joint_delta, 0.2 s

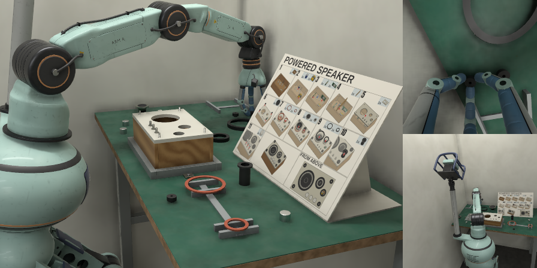R joints -20 61 38 -7 70 -108, 640 220 16, 4 -5 -100, -64 76 -7, 19, tips 0 -17 147, 16 9 147, -14 9 147. Torso joints 209. Base. Camera -87 -1248 481, 33 89 -32, 94 -34 0

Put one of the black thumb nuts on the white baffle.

R500502499499498501484t500507498i494497497m507495497 B500500500
